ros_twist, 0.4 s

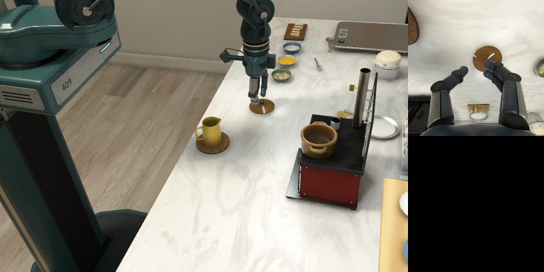R 465 242 832, 0 0 -100, 0 100 0, 25, tips 0 -20 122, 10 20 123, -10 19 123. Camera 689 -603 1436, -32 70 -63, 94 33 -10

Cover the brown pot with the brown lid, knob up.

twist: {linear: {x: 0.009, y: 0.053, z: 0.000}, angular: {x: 0.00, y: 0.00, z: 0.00}}
gripper: {position: 0.026}
thumb: {thumb_x: 0.000, thumb_y: 0.000, thumb_z: 0.000}
index: {index_x: 0.000, index_y: 0.000, index_z: 0.000}
middle: {middle_x: 0.000, middle_y: 0.000, middle_z: 0.000}
